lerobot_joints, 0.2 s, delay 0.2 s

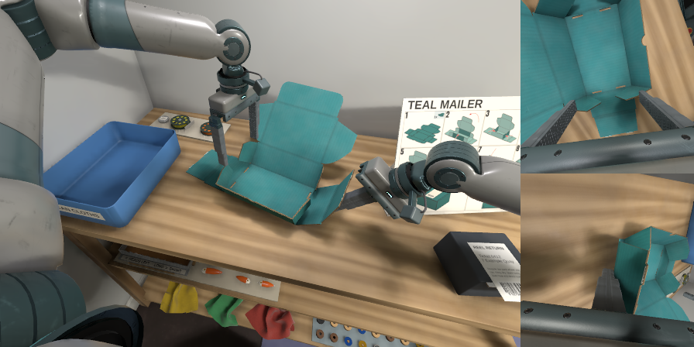R joints 81 37 -88 116 86 -54 84, 546 16 47, 7 59 -81, 9 80 59, 0. L joints 119 48 -120 107 106 -77 132, 579 300 123, 1 -2 -100, -98 18 -1, 128. Torso joints 576. Base. Head 24 44. Camera 130 46 526, 65 28 -70, 40 -92 1
{"right_j1.pos": 81.3, "right_j2.pos": 36.8, "right_j3.pos": -87.8, "right_j4.pos": 115.9, "right_j5.pos": 85.7, "right_j6.pos": -53.7, "right_j7.pos": 84.3, "right_grip.pos": 0, "left_j1.pos": 119.3, "left_j2.pos": 47.6, "left_j3.pos": -119.9, "left_j4.pos": 107.4, "left_j5.pos": 106.3, "left_j6.pos": -77.1, "left_j7.pos": 132.4, "left_grip.pos": 100, "t1.pos": 575.9, "forward.pos": 0.0, "left.pos": 0.0, "turn_left.pos": 0.0, "pan.pos": 23.6, "tilt.pos": 44.2}

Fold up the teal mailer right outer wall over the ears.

{"right_j1.pos": 81.3, "right_j2.pos": 36.8, "right_j3.pos": -87.8, "right_j4.pos": 115.9, "right_j5.pos": 85.7, "right_j6.pos": -53.6, "right_j7.pos": 84.3, "right_grip.pos": 0, "left_j1.pos": 119.6, "left_j2.pos": 47.6, "left_j3.pos": -120.4, "left_j4.pos": 107.1, "left_j5.pos": 106.1, "left_j6.pos": -77.7, "left_j7.pos": 135.9, "left_grip.pos": 100, "t1.pos": 575.8, "forward.pos": 0.0, "left.pos": 0.0, "turn_left.pos": 0.0, "pan.pos": 23.7, "tilt.pos": 44.1}
